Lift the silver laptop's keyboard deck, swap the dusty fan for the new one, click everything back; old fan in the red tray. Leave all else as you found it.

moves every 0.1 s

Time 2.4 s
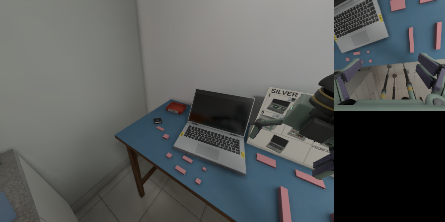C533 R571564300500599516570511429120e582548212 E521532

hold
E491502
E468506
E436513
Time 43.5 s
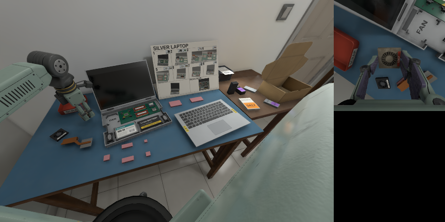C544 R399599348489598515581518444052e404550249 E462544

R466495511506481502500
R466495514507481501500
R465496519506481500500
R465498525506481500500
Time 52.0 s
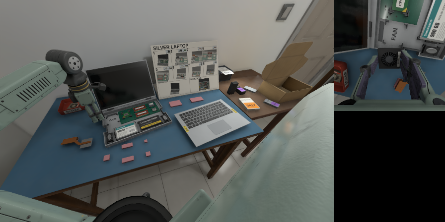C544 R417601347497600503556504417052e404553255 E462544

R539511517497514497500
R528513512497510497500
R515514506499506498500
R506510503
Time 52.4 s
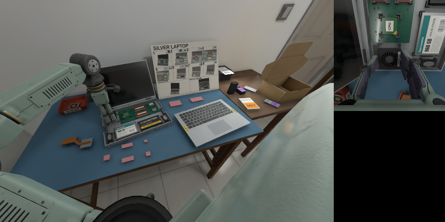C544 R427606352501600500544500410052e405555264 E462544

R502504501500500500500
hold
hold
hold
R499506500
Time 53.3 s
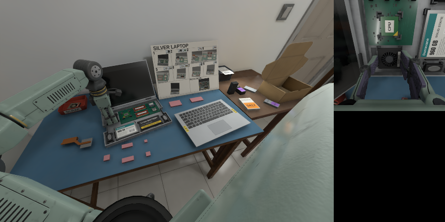C544 R428611352501600500544499410052e404558265 E462544

R500503500
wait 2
R500509500
R500515500
R500515500
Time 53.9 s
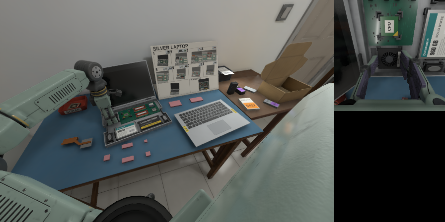C544 R427611352501600499543499410052e404558266 E462544

R500514500501499500500
R500509499
R500504499
R500502499
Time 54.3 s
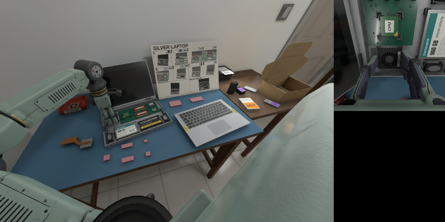C544 R427611352501600499544499410052e404558265 E462544

hold
hold
R500502500500500500512
hold
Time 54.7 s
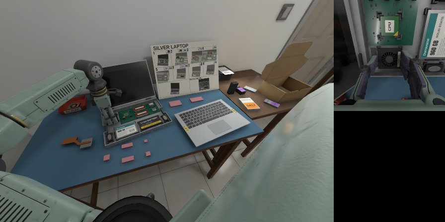C544 R427611352501600499544499410056e404558265 E462544

R500501499
hold
hold
hold
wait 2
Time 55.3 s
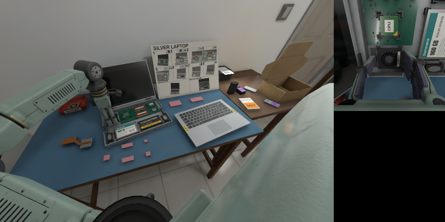C544 R428611352501600500544499410064e404558265 E462544

R500491500
R499482498501500500470
R495478491502501501500
R490480481503503502500
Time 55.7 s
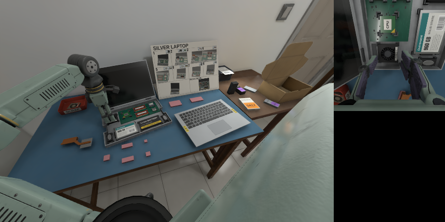C544 R426604349500600502543502410052e404555262 E462544

R484484470503505503500
R480489462502505503500
R479495459498505501500
R480499458494506499500
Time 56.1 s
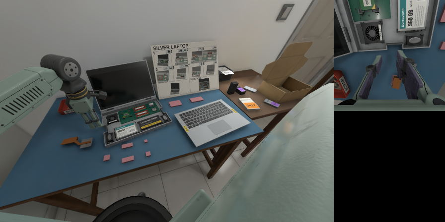C544 R418600333497600503536504407034e402554246 E462544

R481502459491506496500
R482505462488506495500e500500481
R486509473490504495500e503491488
R492511483493502497500
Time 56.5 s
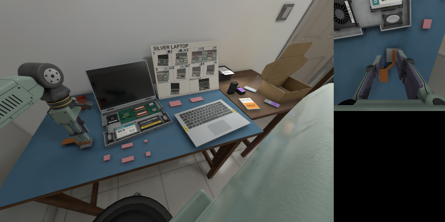C544 R412603319503599490529489405034e402553237 E462544

R496508492
hold
hold
hold
R500508500
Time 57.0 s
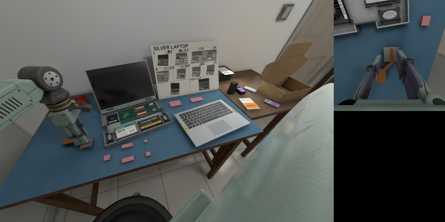C544 R411604318504599488529487405034e403553236 E462544

R500515500
R500516500
R500511500500501500500
R501507500
